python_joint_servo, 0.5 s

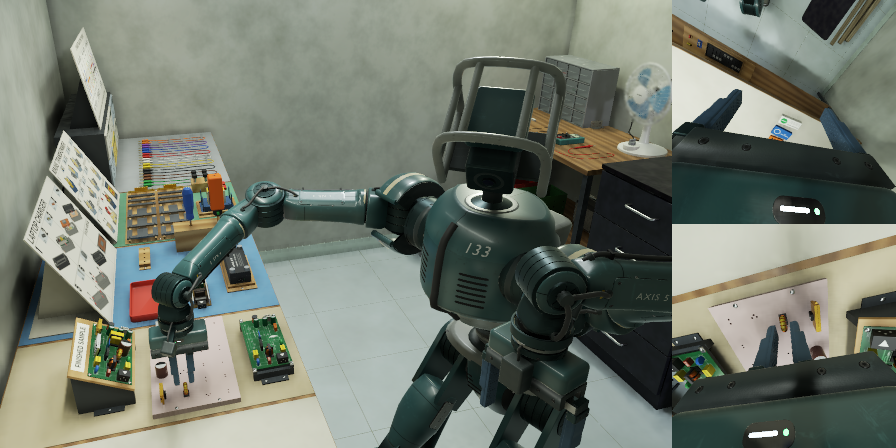R joints 95 38 -111 67 -79 75 -46, 574 -287 45, 0 1 -100, 96 -29 0, 18. L joints -4 121 25 108 125 -97 28, 350 366 317, 0 0 -100, 0 100 0, 110. Torso joints 353. Base. Camera 869 710 865, -51 -75 -43, -83 56 0
right.servo_j([1.651, 0.659, -1.936, 1.171, -1.380, 1.303, -0.797])
right.gripper.move(0.018)
left.servo_j([-0.076, 2.105, 0.432, 1.884, 2.185, -1.691, 0.492])
left.gripper.move(0.110)
torso.move(0.353)
base.move(0.000, 0.000, 0.000)

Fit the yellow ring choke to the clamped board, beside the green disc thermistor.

right.servo_j([1.604, 0.647, -1.940, 1.152, -1.394, 1.261, -0.800])
